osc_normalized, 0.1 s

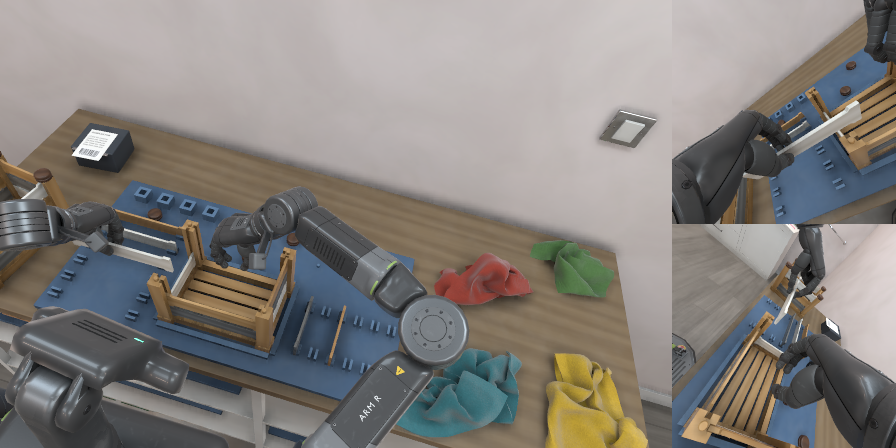R 451 -3 221, 0 1 -100, 4 100 1, 22, tips 15 28 125, 24 65 125, 7 66 125, -10 41 65, -21 39 59. L 406 237 229, 4 -3 -100, -100 0 -4, 2, tips 16 -39 125, 24 -55 126, 6 -55 125, -10 -43 56, -22 -42 51. Base. Camera -29 -242 1003, 64 7 -77, 24 -96 11

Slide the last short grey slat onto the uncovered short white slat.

[-0.006, -0.166, -0.005, -0.001, -0.002, 0.009, 0.52, 0.000, 0.000, 0.000, 0.000, 0.000, 0.000, 0.000, 0.000, 0.000, 0.000, 0.000, 0.000, 0.000, 0.000, 0.000, -0.017, -0.157, -0.001, 0.000, 0.000, 0.000, 1.00, 0.000, 0.000, 0.000, 0.000, 0.000, 0.000, 0.000, 0.000, 0.000, 0.000, 0.000, 0.000, 0.000, 0.000, 0.000, 0.000, 0.000, 0.000]
